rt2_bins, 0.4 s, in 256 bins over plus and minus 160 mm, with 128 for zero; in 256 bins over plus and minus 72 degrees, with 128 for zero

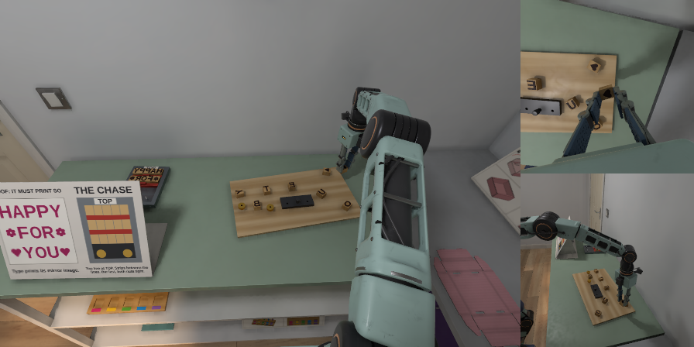R 700 -208 904, 4 -1 -100, 44 -90 3, 29. Base. Camera 1 132 1567, 71 -2 -71, -3 -100 0

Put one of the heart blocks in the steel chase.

0 128 128 128 128 128 128 214 130 149 128
